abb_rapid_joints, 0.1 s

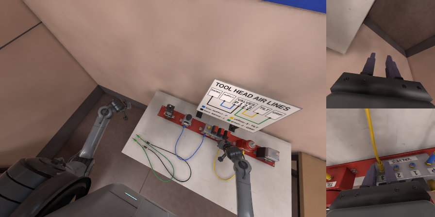R joints 1 25 -9 80 -28 -47 41, 492 -346 63, 41 0 -91, 1 100 0, 27. L joints -12 18 15 104 -34 -70 58, 425 435 164, 34 22 -91, -52 86 1, 32. Torso joints 689. Base. Camera 214 25 948, 37 17 -91, 42 -91 0
T_ROB_R: MoveAbsJ [0.6,25.2,-9.1,79.6,-27.9,-47.2,40.8], vmax, fine, tool0;
T_ROB_R: g_MoveTo 26.6;
T_ROB_L: MoveAbsJ [-12.0,18.2,15.4,103.8,-34.5,-70.4,57.9], vmax, fine, tool0;
T_ROB_L: g_MoveTo 31.6;
Set_torso [688.5];
Set_base [0.0,0.0,0.0];

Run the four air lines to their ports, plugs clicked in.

T_ROB_R: MoveAbsJ [-2.1,25.9,-5.8,85.9,-32.6,-50.3,43.6], vmax, fine, tool0;
T_ROB_R: g_MoveTo 31.6;
T_ROB_L: MoveAbsJ [-15.8,20.1,9.7,106.9,-26.0,-71.8,61.6], vmax, fine, tool0;
Set_base [0.2,0.0,0.0];
